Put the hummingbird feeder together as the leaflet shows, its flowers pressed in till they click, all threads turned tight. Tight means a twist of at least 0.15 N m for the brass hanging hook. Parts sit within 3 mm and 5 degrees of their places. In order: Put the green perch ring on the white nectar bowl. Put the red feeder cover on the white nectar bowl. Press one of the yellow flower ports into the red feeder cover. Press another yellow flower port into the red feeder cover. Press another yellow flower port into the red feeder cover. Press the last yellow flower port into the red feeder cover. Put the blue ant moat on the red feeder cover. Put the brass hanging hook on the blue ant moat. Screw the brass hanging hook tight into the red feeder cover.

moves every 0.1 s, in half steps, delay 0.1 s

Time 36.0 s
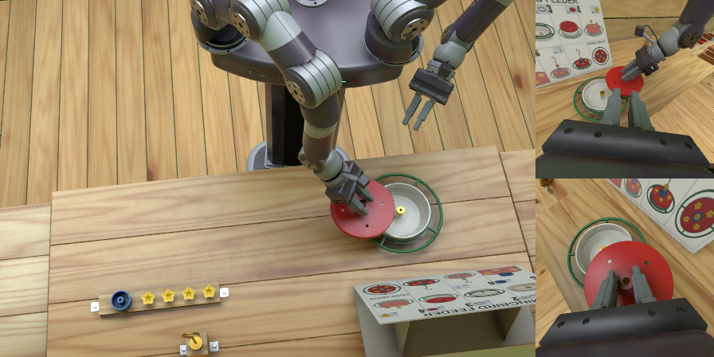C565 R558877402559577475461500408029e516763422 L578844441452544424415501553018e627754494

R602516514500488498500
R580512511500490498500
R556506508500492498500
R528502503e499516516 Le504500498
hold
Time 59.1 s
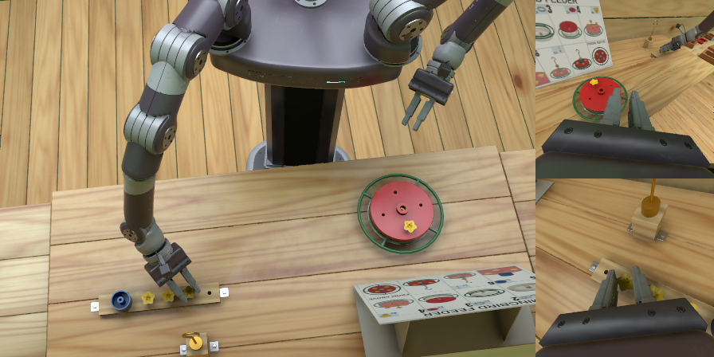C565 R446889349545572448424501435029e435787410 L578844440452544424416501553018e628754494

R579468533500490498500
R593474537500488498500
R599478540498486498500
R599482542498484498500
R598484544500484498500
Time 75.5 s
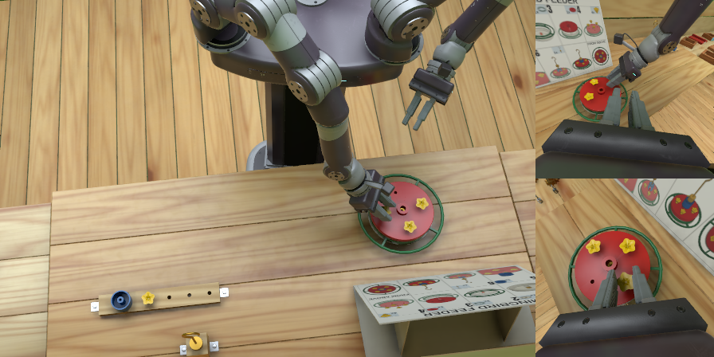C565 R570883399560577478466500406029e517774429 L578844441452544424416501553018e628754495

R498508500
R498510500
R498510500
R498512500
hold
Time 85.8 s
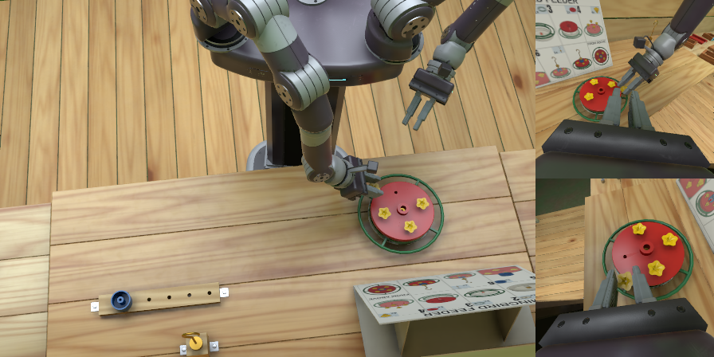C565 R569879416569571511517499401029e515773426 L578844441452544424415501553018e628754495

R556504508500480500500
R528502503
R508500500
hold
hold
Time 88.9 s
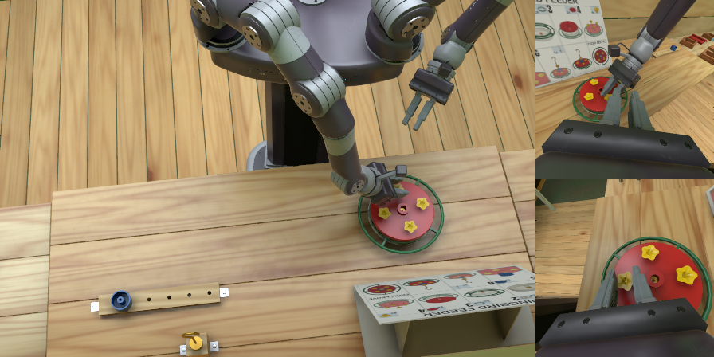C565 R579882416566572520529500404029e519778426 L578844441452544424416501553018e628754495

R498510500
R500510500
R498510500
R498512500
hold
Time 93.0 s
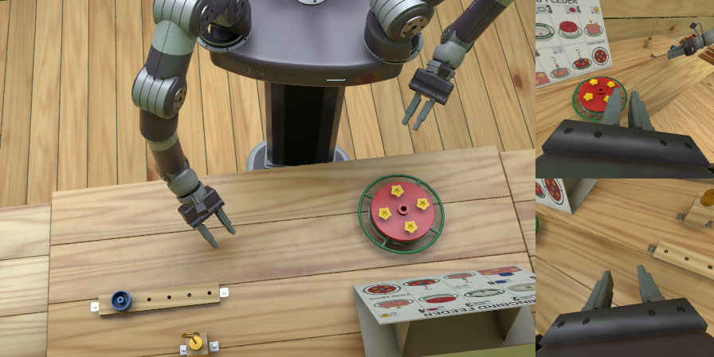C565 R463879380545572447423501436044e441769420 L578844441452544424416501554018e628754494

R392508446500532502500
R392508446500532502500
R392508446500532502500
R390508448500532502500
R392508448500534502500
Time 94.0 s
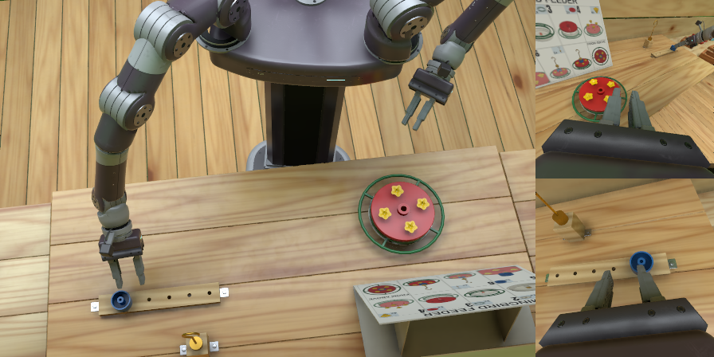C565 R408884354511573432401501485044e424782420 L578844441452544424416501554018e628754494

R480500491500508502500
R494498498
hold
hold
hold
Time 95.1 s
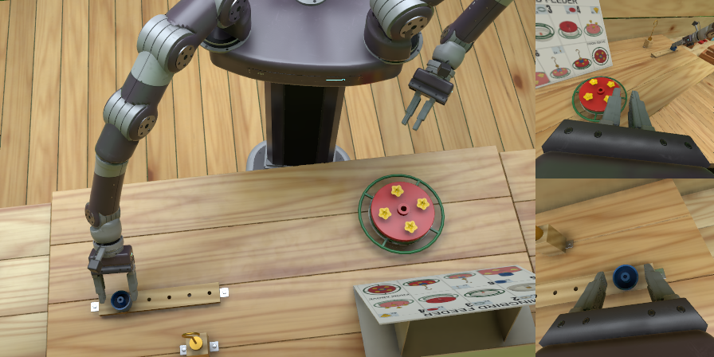C565 R402887346506572431400500492067e425790418 L578844441452544424416501553018e628754494

R500524496
R498514500
hold
R500500502
hold
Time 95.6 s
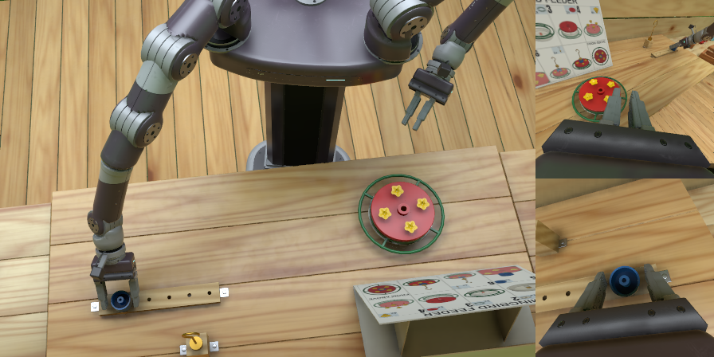C565 R402892344506572431400500492067e426797419 L578844441452544424416501553018e628754494

R500498500500500500460
R500498500500500500460
R500500502500500500460
R500500502500500500490
R500496502500500500490
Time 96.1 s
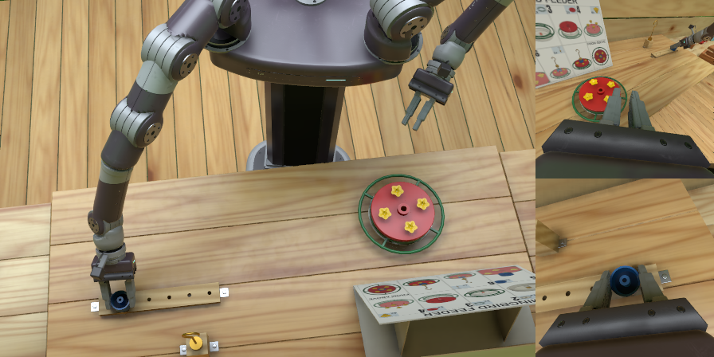C565 R403892344506572431400500492047e426797419 L578844440452544424416501553018e628754494

R502474502500500500490
R508452504500498500500
R537450517500492500500
R569460533500486500500
R593468541500482498500
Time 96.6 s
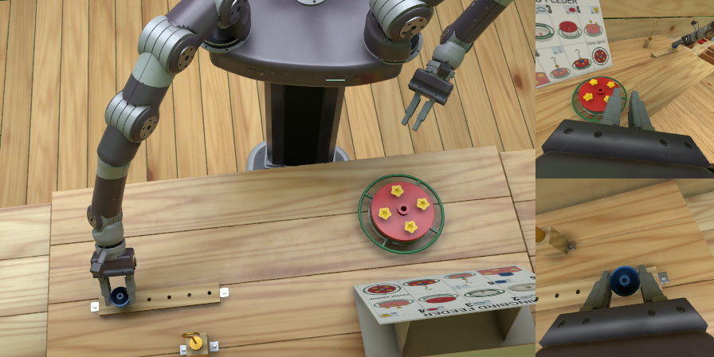C565 R405885345507572431400500490047e426787417 L578844440452544424416501553018e628754494

R602474546500480498500
R604476548500480498500
R604476548500480498500
R604476548500480498500
R602478548500480498500
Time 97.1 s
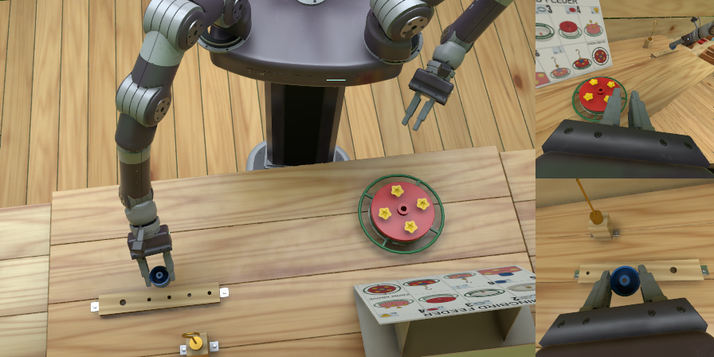C565 R431878356517572433403500474047e435773418 L578844440452544424416501553018e628754494

R604478550500478498500
R604478550500478500500
R604476550500480500500
R602476550500480498500
R602478548498480498500
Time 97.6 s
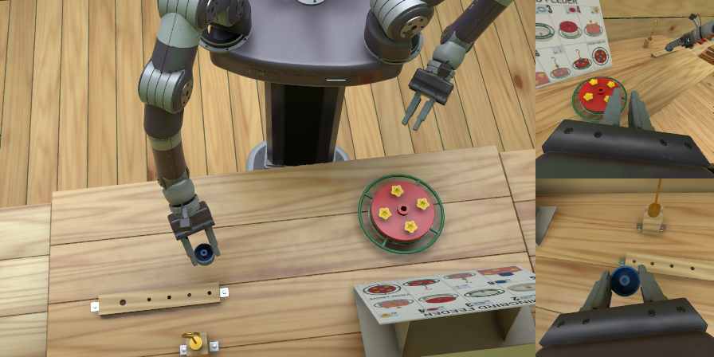C565 R459873368528573438409499458047e448763420 L578844440452544424416501553018e628754494

R602478548498480498500
R602478548500480498500
R600476550500478498500
R600476550500478498500
R600478550500480498500
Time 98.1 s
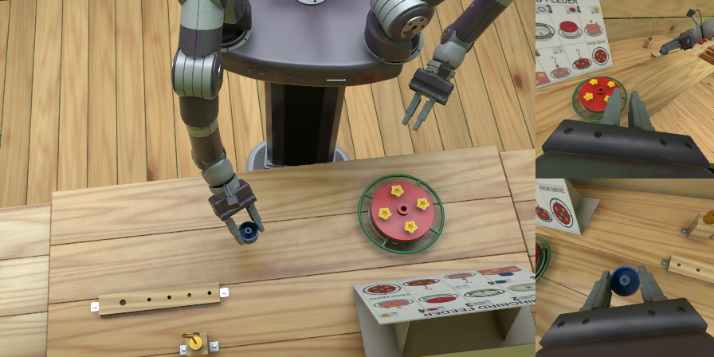C565 R486867380539572443418499443047e464757422 L578844441452544424416501553018e628754494

R600478550500480498500
R600478550500480498500
R602478548500478498500
R602482546500478498500
R605490542500478498500
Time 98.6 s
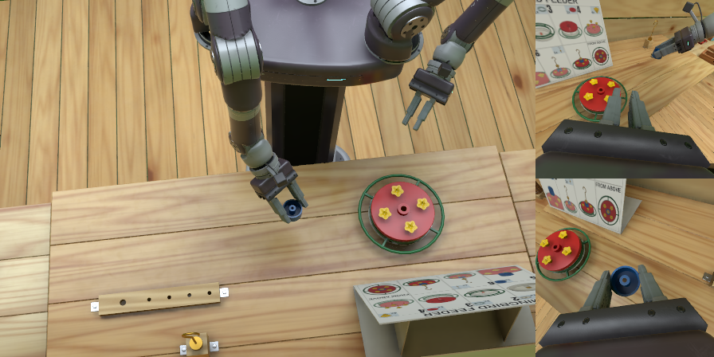C565 R513862392549572451429500429047e483751428 L578844441452544424416501553018e628754494

R607496536500478498500
R607506530500478498500
R607516524500480498500
R605524518500480500500
R606530512500480500500
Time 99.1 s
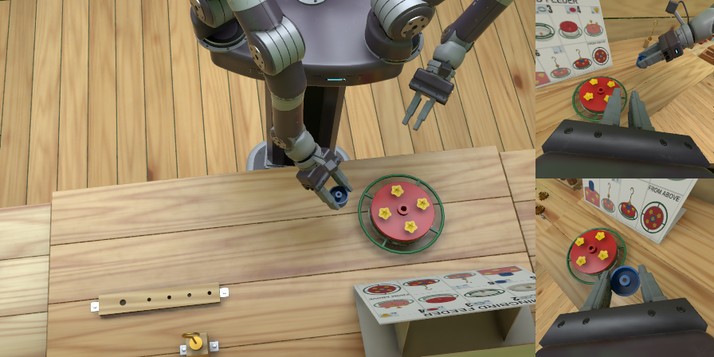C565 R542862401557572461444500417047e501753434 L578844441452544424415501553018e628754495

R606536508500480498500
R604538506500480498500
R600538504500480498500
R594536503500482498500
R576528503500484500500
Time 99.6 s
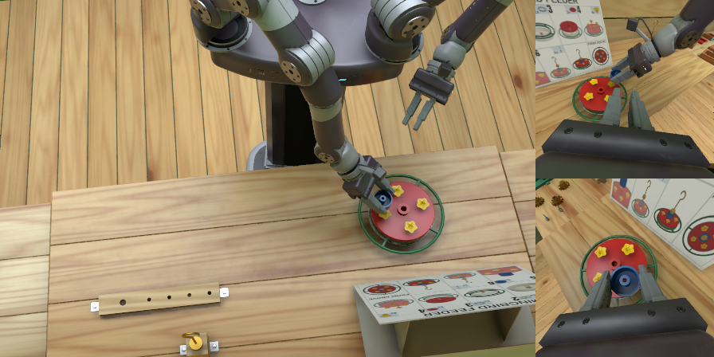C565 R569872402563572471459500409047e514766435 L578844441452544424415501553018e628754495

R554518504500488500500
R528508503
hold
hold
hold
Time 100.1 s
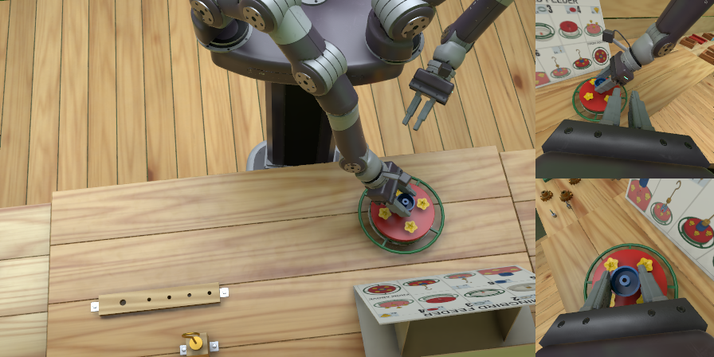C565 R582877403565572477467500406047e520773436 L578844441452544424415501553018e628754495

hold
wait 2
R500500498
R504502498502500500500
R506504498
R502506498502500502500
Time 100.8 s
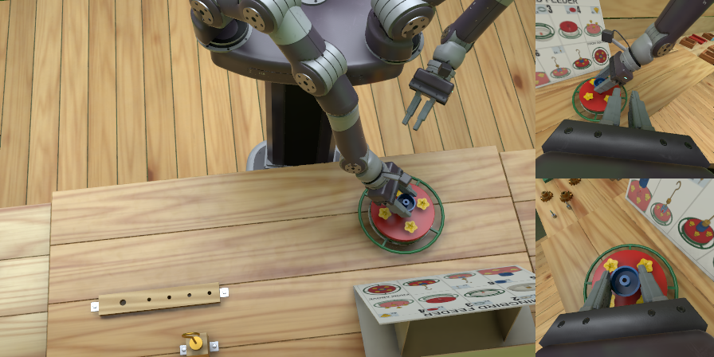C565 R582877402565572477467500406047e520773435 L578844441452544424416501553018e628754495

R498508500
R498510500
R498512500
R496514500
R496498500
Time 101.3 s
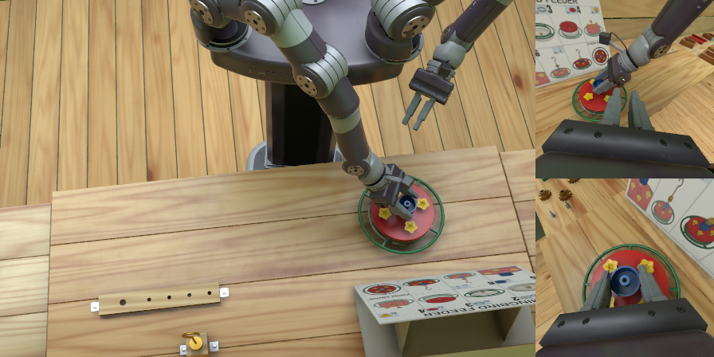C565 R583879402565572477467500406047e521775435 L578844441452544424416501553018e628754495

hold
hold
R498500500
hold
hold
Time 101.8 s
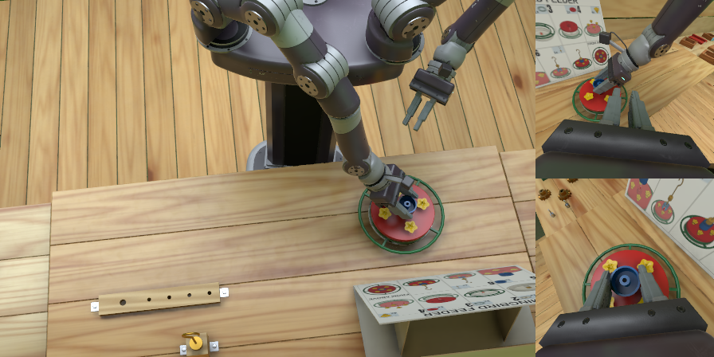C565 R583879402565573478467501406047e521775435 L578844440452544424416501554018e628754495

R498490502
R498482502498498498500
R498486502
hold
hold
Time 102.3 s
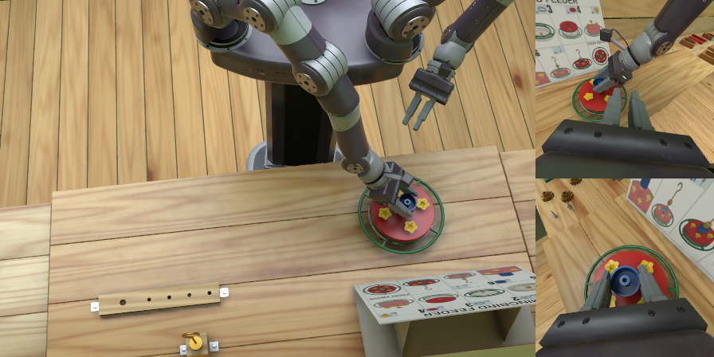C565 R583877402565572478468500405047e520773435 L578844441452544424416501553018e628754495

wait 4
R498502500
R498506500
R498510500
R496510500
R498510500
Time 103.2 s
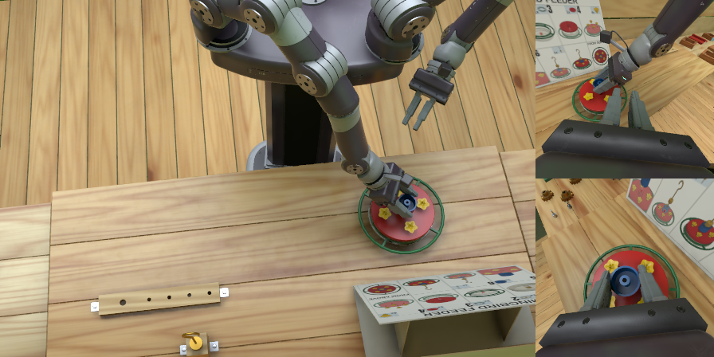C565 R583878402565572478468500405047e520774435 L578844441452544424416501553018e628754495

R498510500
R498498500
hold
hold
hold
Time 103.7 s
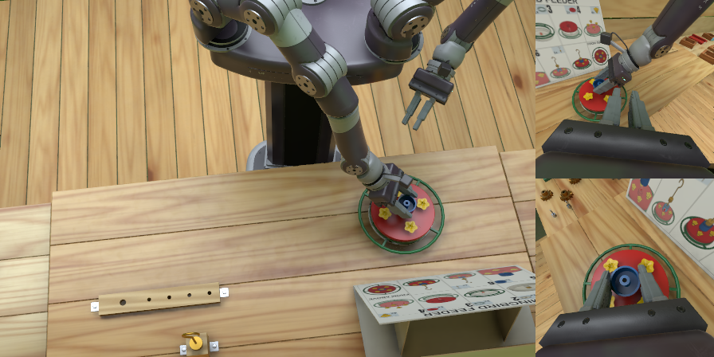C565 R583879402565572478468500405047e520775435 L578844441452544424416501553018e628754495

R496498502
hold
hold
R498502500
R498504498
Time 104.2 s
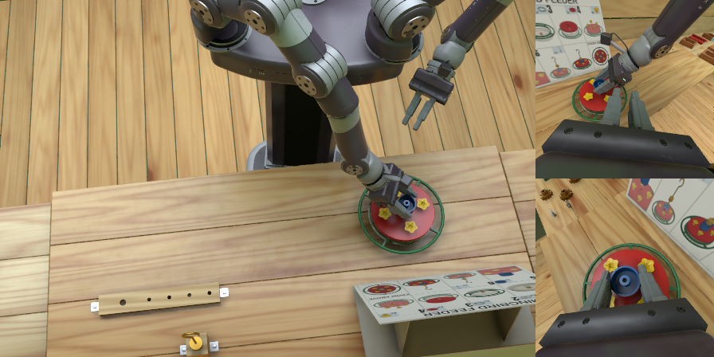C565 R583879402565572478468500405047e520775435 L578844441452544424416501553018e628754495

R498506500
R498506500
R498506500
R498504500
R498506500
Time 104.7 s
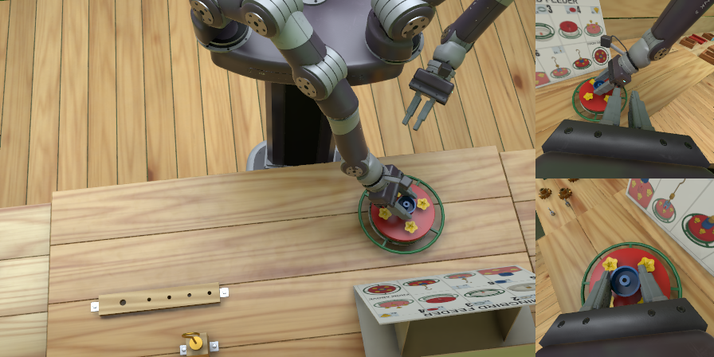C565 R583881402565572478468500405047e520777435 L578844441452544424416501553018e628754495

R498506500
R498504500
R498506500
hold
hold
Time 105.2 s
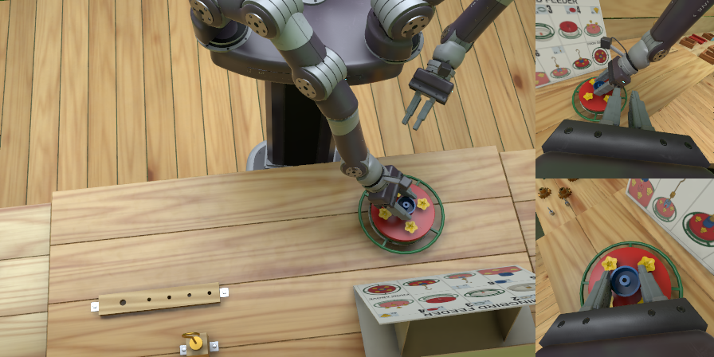C565 R583881402566572478468500405047e520778435 L578844441452544424416501553018e628754495

R498504500
R498504502
R498504500
R500504498
R498504498
R496504498
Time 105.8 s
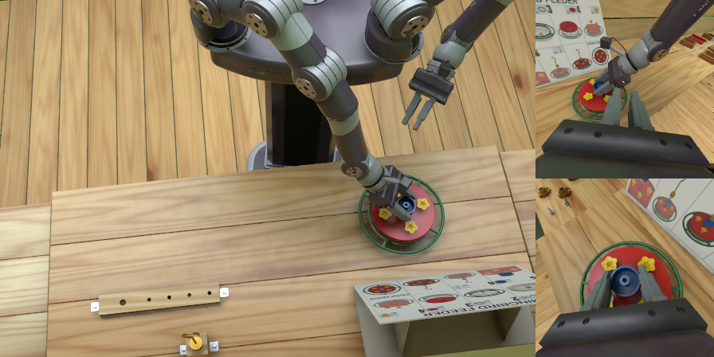C565 R583881402565572478468500405047e520778435 L578844441452544424416501553018e628754495

hold
R494504500
hold
R494504502
R496504504
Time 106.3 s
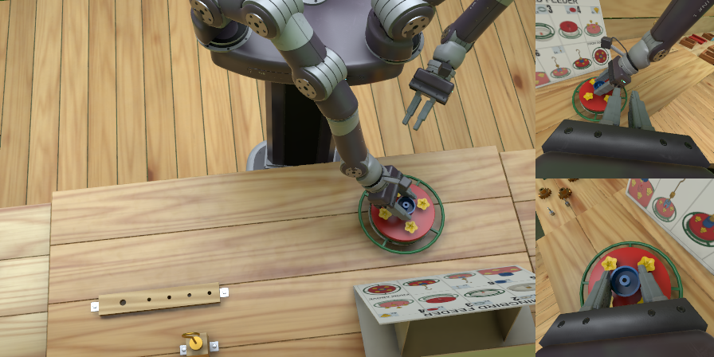C565 R583881402566572478468500405047e520778435 L578844441452544424416501553018e628754495

hold
R498506506502500502500
R500506504
hold
R502504502
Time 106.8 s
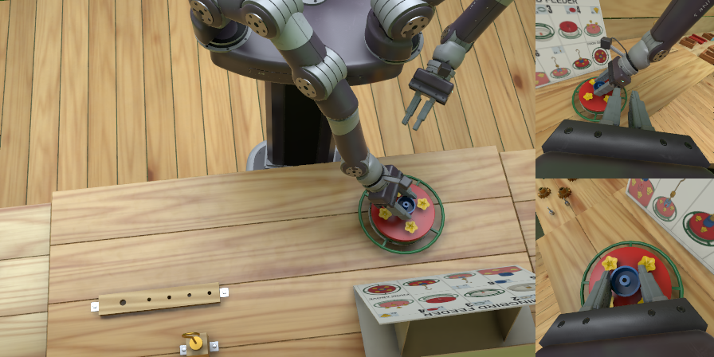C565 R583881403565572478467500405047e520778435 L578844441452544424416501554018e628754495

hold
R502506498
R498506496
R496504496
R494504496
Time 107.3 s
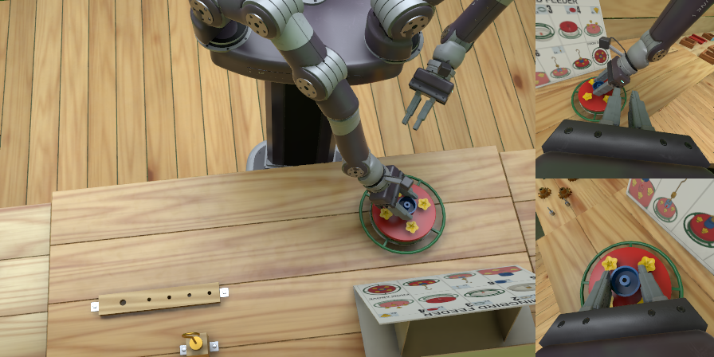C565 R584881402565572478468500405047e521778435 L578844441452544424416501553018e628754495

R492506496
R490506496
R488506498
hold
R492506504
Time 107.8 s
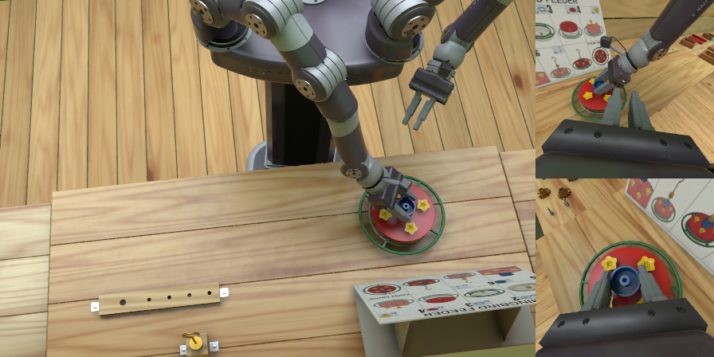C565 R583881401566572478468500405047e520778434 L578844441452544424415501553018e628754495

R492506506
R492506508
R494504508
R494506508
R496506508
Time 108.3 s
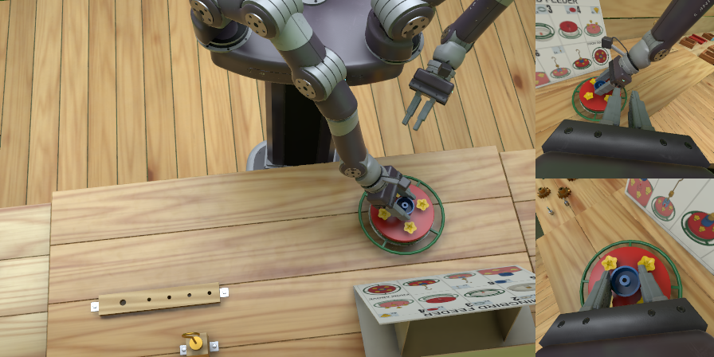C565 R582881402565572478467500405047e520777435 L578844441452544424416501554018e628754495

R498506510
hold
R498506508
R500506506
R500506504
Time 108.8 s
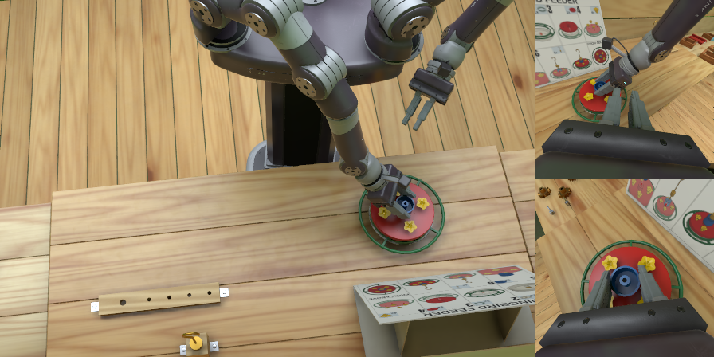C565 R582881403565572477467500406047e520777436 L578844441452544424416501554018e628754495

R500506502
R502506502
R504506500
hold
R500504498
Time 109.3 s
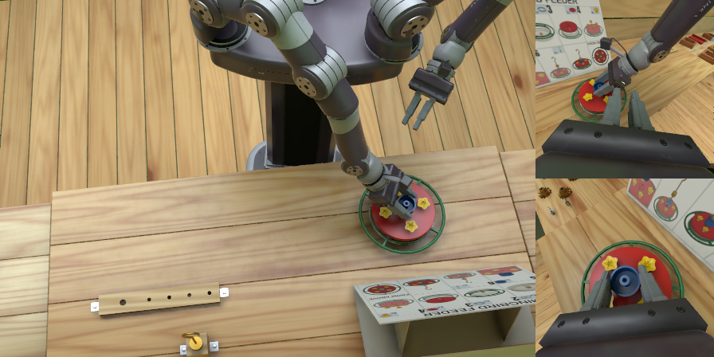C565 R583881403565572478467500405047e521778436 L578844441452544424416501553018e628754495

R500506496
R502504496
R498504496
hold
R496506496
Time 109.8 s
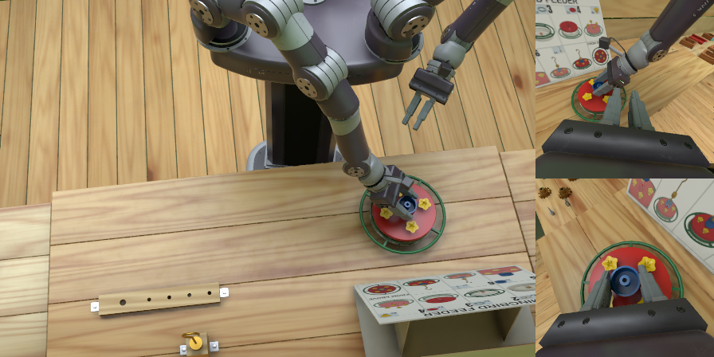C565 R584881402565572478468500405047e521778435 L578844441452544424416501553018e628754495

hold
R494506496
R494506494
R492506496
R490506498
hold
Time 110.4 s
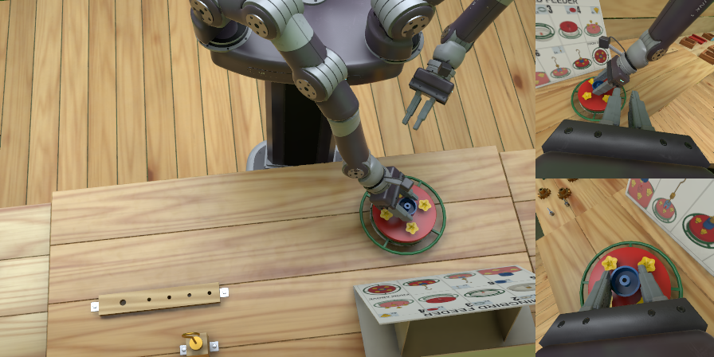C565 R584881401565572478468500405047e521778435 L578844441452544424416501553018e628754495

R490506502
hold
R490506504
R490506504
R490506506
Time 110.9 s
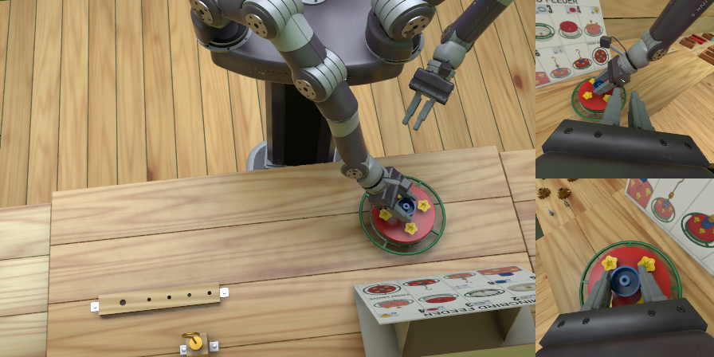C565 R583881401566572478468500405047e520778434 L578844441452544424416501553018e628754495

hold
R492506506
R494506506
R494506508
R494506508
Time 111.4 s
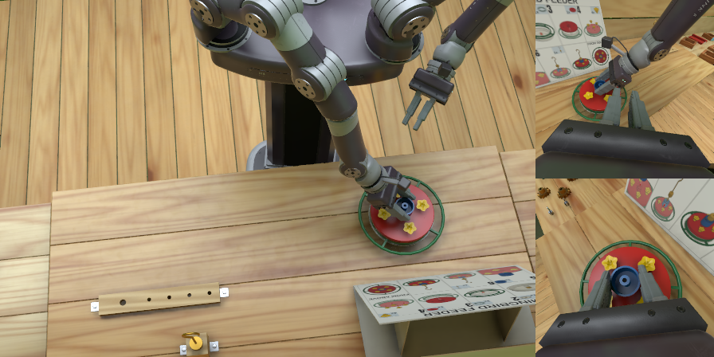C565 R582881402565572478467500405047e520777435 L578844441452544424416501553018e628754495

R496506508
R496506508
R496506508
R498506508
R500506508
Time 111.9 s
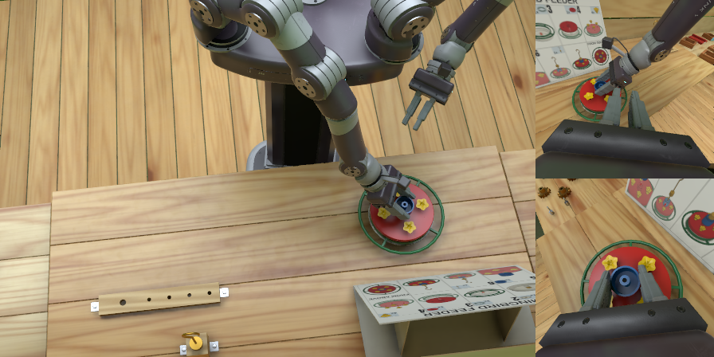C565 R582881403565572477467500406047e520777435 L578844441452544424416501554018e628754495

hold
R500506504
R500506504
R502506504
hold
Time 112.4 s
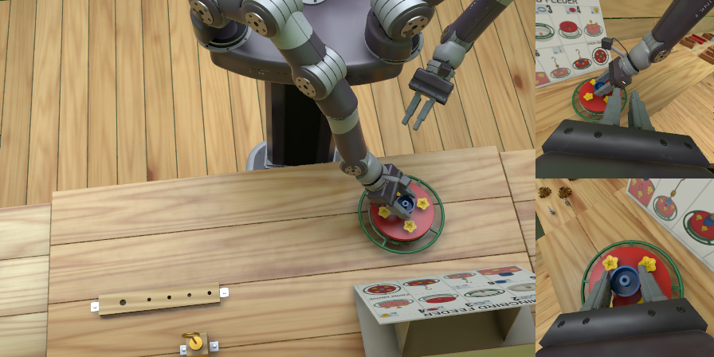C565 R583881403565572477467500406047e520778436 L578844441452544424416501553018e628754495

R502506502
R502506500
hold
R500506498
R500506496
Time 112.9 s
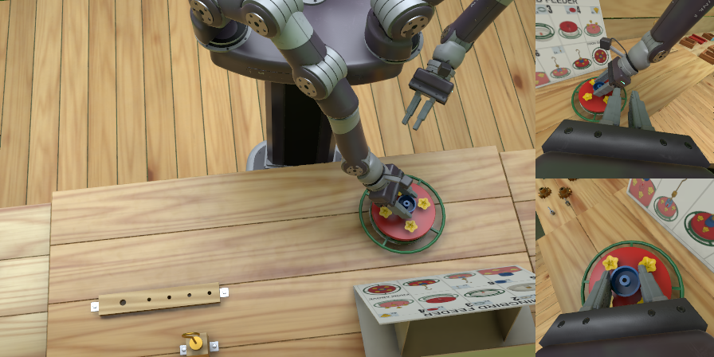C565 R583881403565572478467500405047e521778436 L578844441452544424416501553018e628754495

R500504496
R500504496
R498504494
R496506494
R494506496
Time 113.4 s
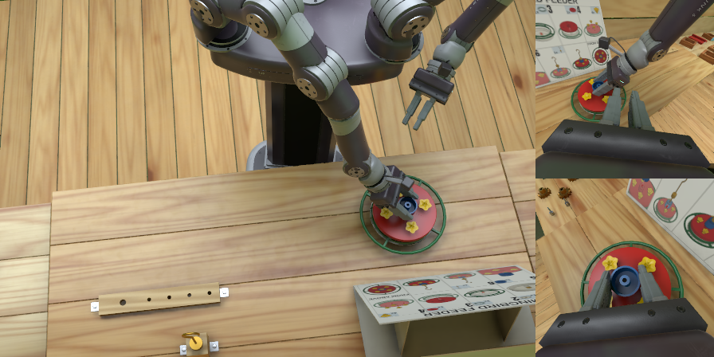C565 R584881402565572478468500405047e521778435 L578844441452544424416501553018e628754495

R492506498
R490506500
R488506500
R488506500
R490506504
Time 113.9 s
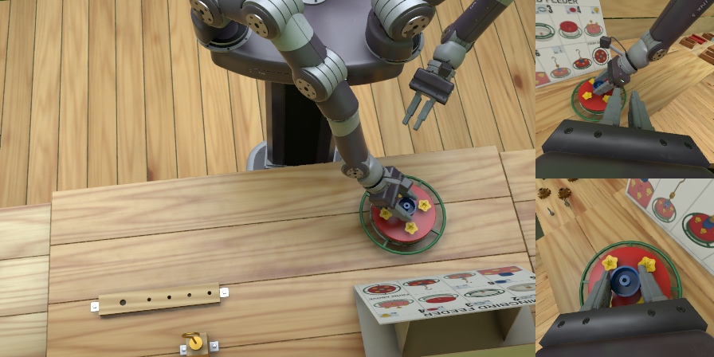C565 R583881402565572478468500405047e520778435 L578844441452544424416501553018e628754495

R492506506
R494506508
R498506508502502500500
R498504506502504500500
hold
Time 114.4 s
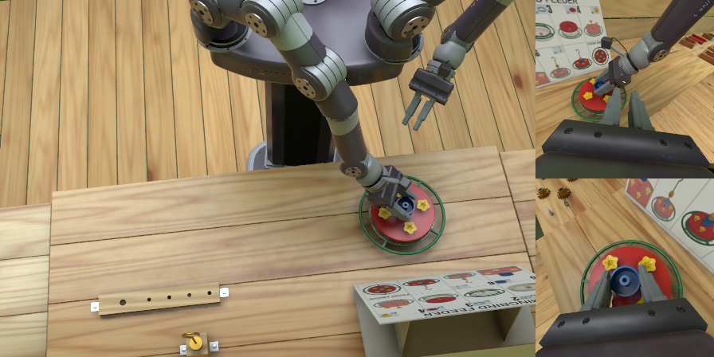C565 R583881402565572477466500406047e520778435 L578844441452544424416501554018e628754495

R500506504500496502500
R500506506500492500500
R498506504
R496506500502502502500
R494506500502506502500
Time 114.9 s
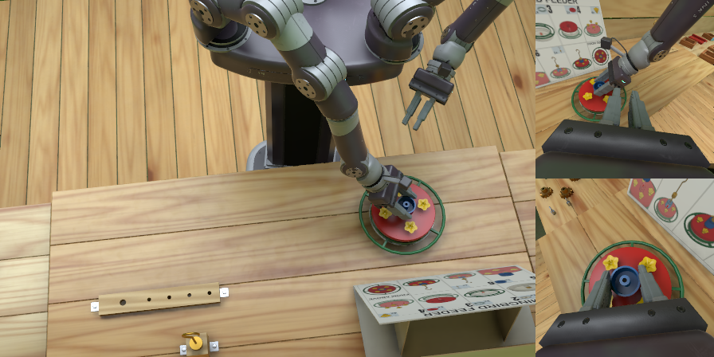C565 R583881403566572478469500405047e520778435 L578844441452544424416501553018e628754495

R494504500500506500500
R496504500500500500500
R496506500502494502500
R496506500502494502500
R494506498500500500500
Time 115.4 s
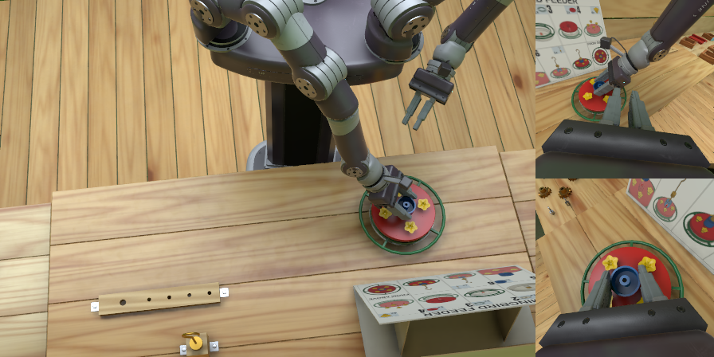C565 R583881402566572478468500405047e520778435 L578844441452544424416501553018e628754495

R494506498500506500500
R496506498
R496504500
R496504502502496500500
R496504502500494500500
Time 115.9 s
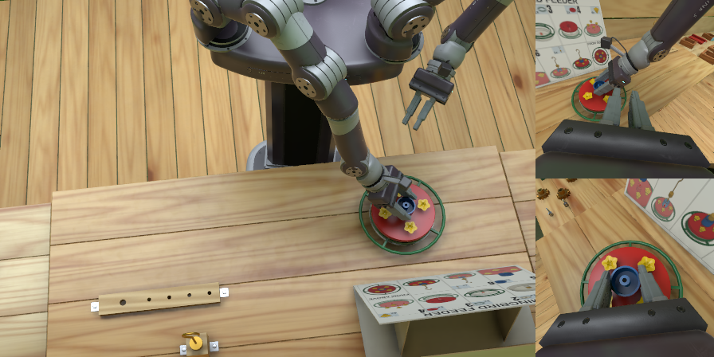C565 R583881402565572477467500406047e520778435 L578844441452544424416501553018e628754495

R494506502500498502500
R496506500500504502500
R496506502502508500500
R496504504502504500500
R496504506500496502500
